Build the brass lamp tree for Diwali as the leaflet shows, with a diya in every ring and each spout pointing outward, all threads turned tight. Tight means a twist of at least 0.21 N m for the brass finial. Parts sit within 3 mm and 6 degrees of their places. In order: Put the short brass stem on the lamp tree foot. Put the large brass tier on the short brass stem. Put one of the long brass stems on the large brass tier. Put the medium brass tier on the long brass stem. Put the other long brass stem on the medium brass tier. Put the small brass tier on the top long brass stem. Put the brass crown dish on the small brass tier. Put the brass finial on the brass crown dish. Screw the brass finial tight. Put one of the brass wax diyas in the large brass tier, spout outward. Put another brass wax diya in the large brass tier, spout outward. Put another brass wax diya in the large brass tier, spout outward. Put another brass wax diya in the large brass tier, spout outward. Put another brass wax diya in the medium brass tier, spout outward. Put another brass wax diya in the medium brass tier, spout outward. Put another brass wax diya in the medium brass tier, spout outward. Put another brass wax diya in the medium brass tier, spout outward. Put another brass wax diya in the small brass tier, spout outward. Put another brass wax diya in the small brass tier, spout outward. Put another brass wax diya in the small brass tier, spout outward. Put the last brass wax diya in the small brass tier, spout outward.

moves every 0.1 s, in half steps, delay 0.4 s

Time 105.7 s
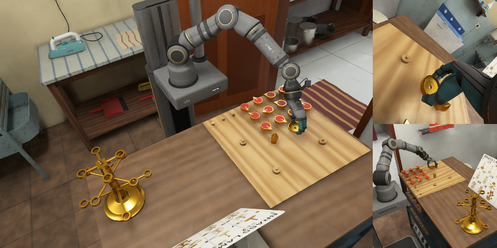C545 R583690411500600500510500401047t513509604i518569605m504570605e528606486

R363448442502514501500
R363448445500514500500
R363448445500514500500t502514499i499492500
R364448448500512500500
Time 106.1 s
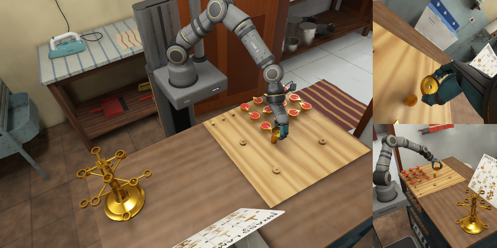C545 R563683401500600500504500400047t513509604i518569605m504570605e520596482

R364448448502512501500
R362446447501514503500
R362448447501514503500
R362448447499514502500
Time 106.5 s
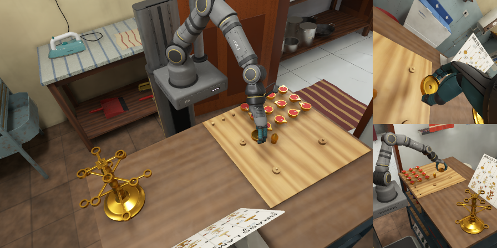C545 R542675392500600500497500400048t513509604i518569605m504570605e510589480

R363448445500514500500t499514498
R365446446500514500500
R364446448500514500500
R364448448500512500500
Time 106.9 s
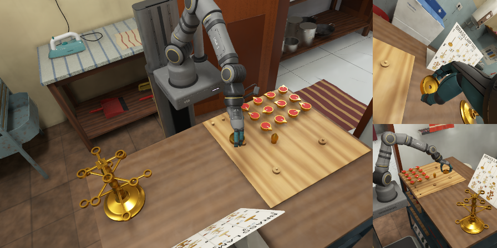C545 R524668385500600500491500400047t514509605i518569605m504570605e500585477

R361448449500512500500
R360450450499512502500
R360450450499514502500
R359452452499514502500
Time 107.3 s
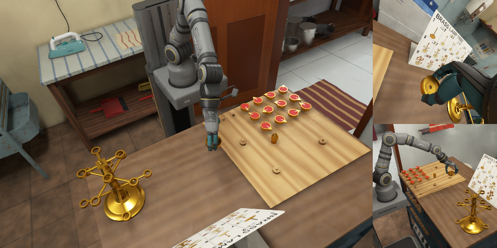C545 R503660377500600500484500401047t513509604i518569605m504570605e492583474

R360454455500514500500
R358456458500514500500
R356458462500514500500
R354460465500514500500
